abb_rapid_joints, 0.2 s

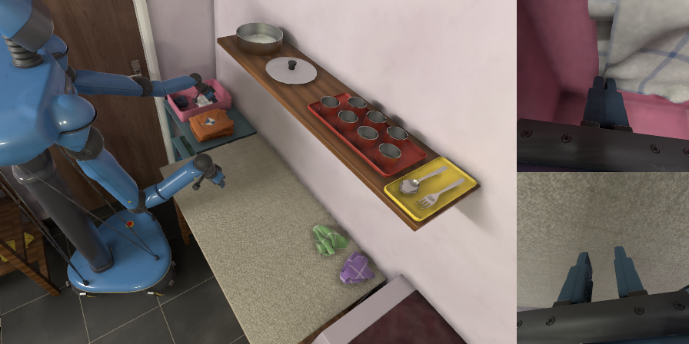R joints 12 8 117 12 -105 -32, 518 -263 61, 35 13 -93, -42 91 -4, 30. L joints 13 55 28 11 -51 -20, 814 350 29, 54 -2 -84, 5 100 0, 3. Torso joints 608. Base. Camera 136 -1064 1147, 40 53 -75, 84 -53 7
T_ROB_R: MoveAbsJ [11.9,7.6,117.1,11.7,-105.4,-32.0], vmax, fine, tool0;
T_ROB_R: g_MoveTo 30.3;
T_ROB_L: MoveAbsJ [12.9,54.8,28.0,10.6,-51.1,-19.9], vmax, fine, tool0;
T_ROB_L: g_MoveTo 2.6;
Set_torso [608.5];
Set_base [0.0,0.0,0.0];

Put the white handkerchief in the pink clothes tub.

T_ROB_L: MoveAbsJ [12.5,54.5,28.8,10.4,-51.7,-19.5], vmax, fine, tool0;
T_ROB_L: g_MoveTo 15.7;
Set_base [0.0,-0.2,0.0];
